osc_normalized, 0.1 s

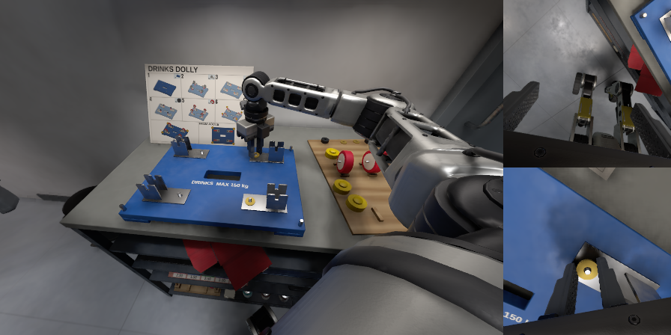R 482 -313 918, 0 0 -100, 9 -100 0, 24. L 359 179 1108, 0 0 -100, 0 -100 0, 110. Base. Head -34 42. Camera 109 -47 1259, 62 -42 -67, -56 -83 0

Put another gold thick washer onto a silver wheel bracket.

[-0.001, 0.000, -0.013, 0.000, 0.000, 0.000, 1.00, 0.000, 0.000, 0.000, 0.000, 0.000, 0.000, -1.00, 0.000, 0.000, 0.000, 0.000, 0.000]
